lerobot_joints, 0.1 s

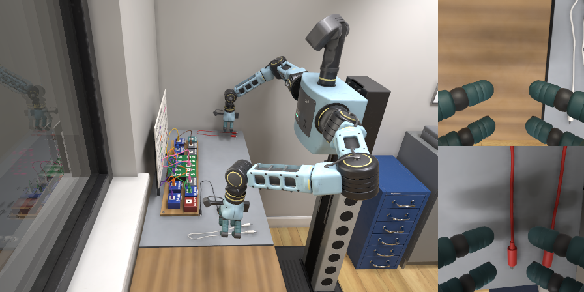R joints -14 92 -21 90 -87 56 -83, 350 -540 31, 0 0 -100, -13 -99 0, 26, tips 19 -21 109, 19 21 109, -19 21 109, -19 -21 109. L joints 107 81 -121 112 -97 70 -58, 435 379 135, 12 0 -99, 0 -100 0, 27, tips 19 22 109, 19 -21 109, -19 -22 109, -19 21 109. Torso joints 739. Base. Camera 527 1123 854, -7 -87 -48, -100 6 4
{"right_j1.pos": -13.6, "right_j2.pos": 92.4, "right_j3.pos": -20.6, "right_j4.pos": 90.5, "right_j5.pos": -87.4, "right_j6.pos": 55.6, "right_j7.pos": -83.1, "right_grip.pos": 23, "right_thumb_x.pos": 18.6, "right_thumb_y.pos": -20.8, "right_thumb_z.pos": 109.3, "right_index_x.pos": 18.6, "right_index_y.pos": 21.1, "right_index_z.pos": 109.0, "right_middle_x.pos": -18.6, "right_middle_y.pos": 21.4, "right_middle_z.pos": 109.1, "right_ring_x.pos": -18.6, "right_ring_y.pos": -21.0, "right_ring_z.pos": 109.1, "left_j1.pos": 106.9, "left_j2.pos": 81.0, "left_j3.pos": -121.3, "left_j4.pos": 111.6, "left_j5.pos": -96.8, "left_j6.pos": 69.5, "left_j7.pos": -58.4, "left_grip.pos": 24, "left_thumb_x.pos": 18.5, "left_thumb_y.pos": 21.6, "left_thumb_z.pos": 109.4, "left_index_x.pos": 18.6, "left_index_y.pos": -21.4, "left_index_z.pos": 109.2, "left_middle_x.pos": -18.6, "left_middle_y.pos": -21.6, "left_middle_z.pos": 108.8, "left_ring_x.pos": -18.6, "left_ring_y.pos": 20.9, "left_ring_z.pos": 109.0, "t1.pos": 738.8, "forward.pos": 0.0, "left.pos": 0.0, "turn_left.pos": 0.0}

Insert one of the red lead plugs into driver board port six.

{"right_j1.pos": -10.9, "right_j2.pos": 83.4, "right_j3.pos": -18.8, "right_j4.pos": 86.8, "right_j5.pos": -95.5, "right_j6.pos": 59.9, "right_j7.pos": -84.0, "right_grip.pos": 18, "right_thumb_x.pos": 18.6, "right_thumb_y.pos": -17.8, "right_thumb_z.pos": 107.3, "right_index_x.pos": 18.6, "right_index_y.pos": 16.1, "right_index_z.pos": 107.0, "right_middle_x.pos": -18.6, "right_middle_y.pos": 16.4, "right_middle_z.pos": 107.1, "right_ring_x.pos": -18.6, "right_ring_y.pos": -15.9, "right_ring_z.pos": 107.1, "left_j1.pos": 106.9, "left_j2.pos": 81.0, "left_j3.pos": -121.3, "left_j4.pos": 111.7, "left_j5.pos": -96.8, "left_j6.pos": 69.5, "left_j7.pos": -58.3, "left_grip.pos": 24, "left_thumb_x.pos": 18.5, "left_thumb_y.pos": 22.3, "left_thumb_z.pos": 109.1, "left_index_x.pos": 18.6, "left_index_y.pos": -21.4, "left_index_z.pos": 109.3, "left_middle_x.pos": -18.6, "left_middle_y.pos": -22.1, "left_middle_z.pos": 108.9, "left_ring_x.pos": -18.6, "left_ring_y.pos": 20.9, "left_ring_z.pos": 109.0, "t1.pos": 738.8, "forward.pos": 0.0, "left.pos": 0.0, "turn_left.pos": 0.0}
